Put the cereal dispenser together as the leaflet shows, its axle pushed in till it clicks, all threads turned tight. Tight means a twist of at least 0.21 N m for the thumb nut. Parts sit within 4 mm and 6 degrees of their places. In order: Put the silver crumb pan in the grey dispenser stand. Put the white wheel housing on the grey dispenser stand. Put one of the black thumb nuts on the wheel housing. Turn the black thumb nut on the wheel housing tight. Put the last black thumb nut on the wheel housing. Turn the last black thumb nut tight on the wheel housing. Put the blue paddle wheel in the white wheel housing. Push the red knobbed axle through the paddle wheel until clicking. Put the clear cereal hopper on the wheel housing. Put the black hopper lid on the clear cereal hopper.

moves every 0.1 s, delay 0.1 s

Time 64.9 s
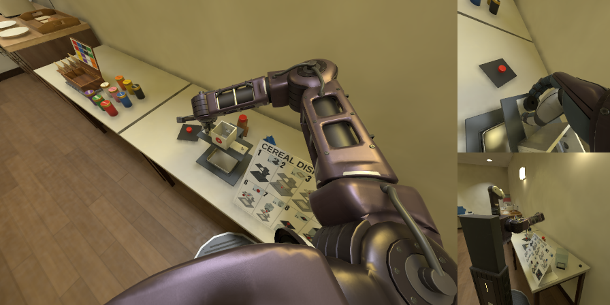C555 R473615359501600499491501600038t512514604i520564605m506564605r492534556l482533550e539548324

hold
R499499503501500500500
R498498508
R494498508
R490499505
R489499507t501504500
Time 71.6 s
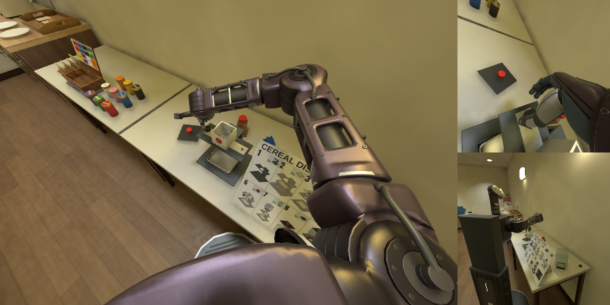C555 R470616365500600500491500600044t515508605i520564605m506564605r492534556l482532550e535551325

R510500511t497511499
R513500506t494508499
R514500499t492504499
R512500493t492499500
R509499489t494495501
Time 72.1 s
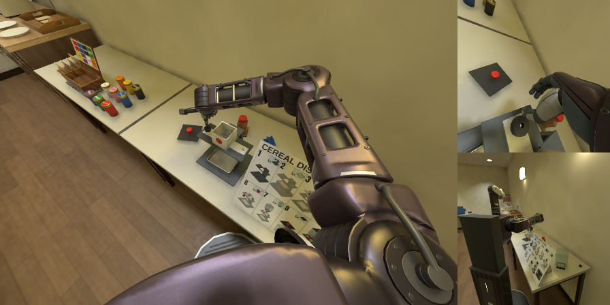C556 R474616368500600500491500600028t514524603i520564605m506564605r492534556l482532550e539551324

R504499486t496493501
R499500484t499491501
R494500486t501491501
R490500489t504491501
R487500493t505493501
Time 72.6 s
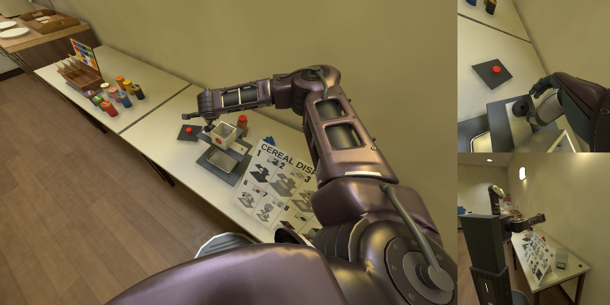C555 R475616363500600500491500600035t506517604i520564605m506564605r492534556l482532550e540551324

R485499498t507495501
R486499504t507499501
R490499509t506502501
R495500512t504504500
R500499513t502506500
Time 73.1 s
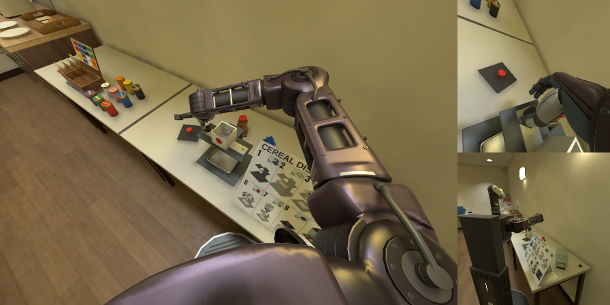C555 R470616364500600500491500600044t515508605i520564605m506564605r492534556l482532550e535552324

R504499511t499507500
R509500509t496508500
R512500505t494508499
R514500500t492506499
R514500494t491502499
